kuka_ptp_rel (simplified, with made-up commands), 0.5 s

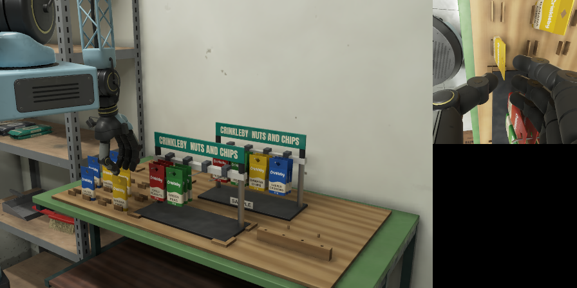R joints -47 53 -2 129 18 -11 11, 432 338 166, 18 5 -98, 94 29 19, 17, tips 0 -22 176, 30 19 178, 0 19 178, -30 19 178. Torso joints 874. Camera -186 -925 614, 60 75 -26, 78 -62 0

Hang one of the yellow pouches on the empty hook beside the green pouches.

PTP_REL {A1 2.84, A2 3.00, A3 1.15, A4 -4.19, A5 -2.21, A6 5.10, A7 -1.55}
GRIP(17.7)
